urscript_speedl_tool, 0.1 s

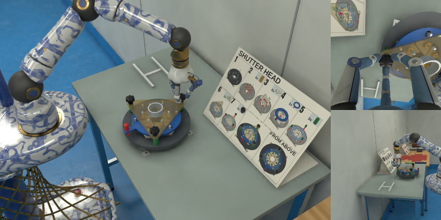R 22 875 997, 1 100 0, -98 1 -21, 27, tips 0 -22 146, 19 11 146, -18 11 146. Base. Camera 994, -3 69 73, 100 4 0

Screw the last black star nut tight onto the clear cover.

speedl(in_tool([0.000, 0.000, 0.000, -0.07, 0.01, 0.22]), a=5)
rq_move(232)
set_thumb([0.000, -0.049, 0.020])
set_index([0.059, 0.031, 0.030])
set_middle([-0.071, 0.041, 0.030])
set_base([0.000, 0.000, 0.00])
